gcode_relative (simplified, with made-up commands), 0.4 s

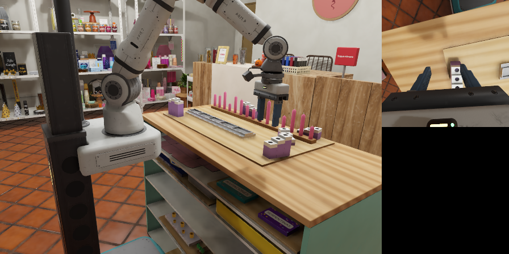R 408 -381 166, 0 0 -100, 16 99 0, 63. Base. Camera -263 -932 409, 53 79 -31, 83 -56 1

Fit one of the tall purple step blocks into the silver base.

G91 G1 X69.9 Y13.2 Z-30.2 A0.2 B-0.4 C-2.8 S62.6
